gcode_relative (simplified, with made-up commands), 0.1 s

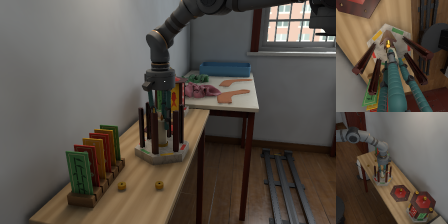R 663 -242 874, 0 0 -100, -87 -50 0, 33. Base. Camera 397 611 1214, 26 -91 -31, -96 -27 -1

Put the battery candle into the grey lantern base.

G91 G1 X0.1 Y0.0 Z-1.1 A0.0 B0.0 C0.0 S48.5
